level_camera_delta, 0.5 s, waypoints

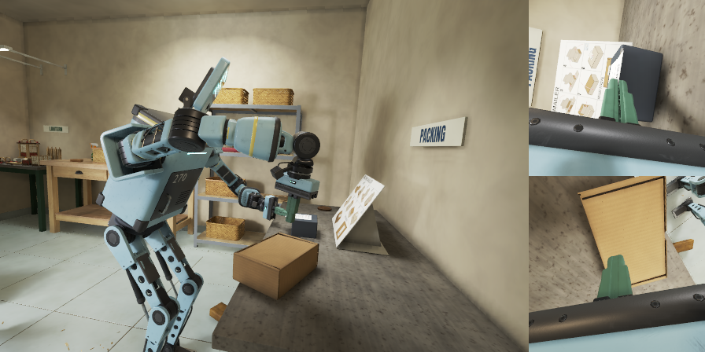R 84 199 688, -11 99 8, -79 -14 59, 0. L 118 313 1142, 75 10 -65, -8 99 6, 0. Base. Camera 391, 1 12 99, 100 -5 0

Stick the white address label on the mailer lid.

R500500500500500500501 L497494501502500504499
